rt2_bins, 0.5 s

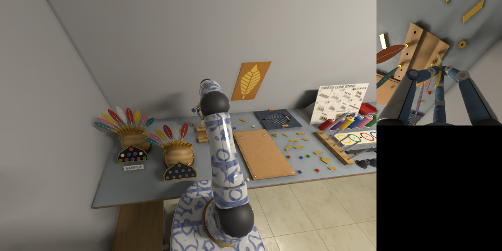R 642 -31 985, 1 -1 -100, 100 1 1, 0, tips 0 -7 145, 4 4 146, -5 4 145. Base. Camera 19 143 1609, 67 -7 -74, -11 -99 0

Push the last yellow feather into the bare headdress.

0 128 128 143 128 128 128 146 128 128 128 128 128 128 128 128 128 128 128 128
